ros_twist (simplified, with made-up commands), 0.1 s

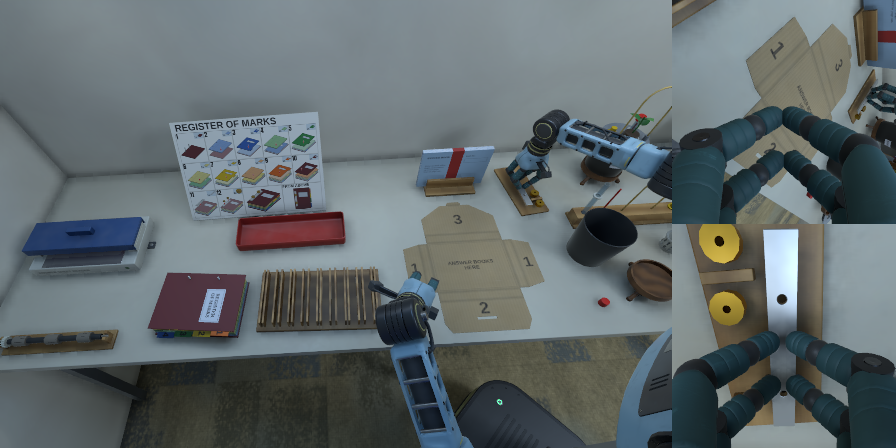R 515 -502 37, 1 0 -100, 61 79 0, 3, tips 18 -10 129, 19 9 129, -19 9 129, -19 -10 130. L 478 77 168, 18 -66 -73, 20 -70 69, 0, tips 19 5 131, 19 -8 130, -19 -7 131, -19 7 130. Base. Camera 343 438 909, 44 -39 -81, -70 -71 -3

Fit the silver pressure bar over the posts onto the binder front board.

right_twist: {linear: {x: -0.002, y: 0.000, z: 0.089}, angular: {x: 0.00, y: 0.00, z: 0.00}}
right_gripper: {position: 0.000}
right_thumb: {thumb_x: 0.000, thumb_y: 0.000, thumb_z: 0.000}
right_index: {index_x: 0.000, index_y: 0.000, index_z: 0.000}
right_middle: {middle_x: 0.000, middle_y: 0.000, middle_z: 0.000}
right_ring: {ring_x: 0.000, ring_y: 0.000, ring_z: 0.000}
left_twist: {linear: {x: 0.000, y: 0.000, z: 0.000}, angular: {x: 0.00, y: 0.00, z: 0.00}}
left_gripper: {position: 0.000}
left_thumb: {thumb_x: 0.000, thumb_y: 0.000, thumb_z: 0.000}
left_index: {index_x: 0.000, index_y: 0.000, index_z: 0.000}
left_middle: {middle_x: 0.000, middle_y: 0.000, middle_z: 0.000}
left_ring: {ring_x: 0.000, ring_y: 0.000, ring_z: 0.000}
cmd_vel: {linear: {x: 0.000, y: 0.000}, angular: {z: 0.00}}
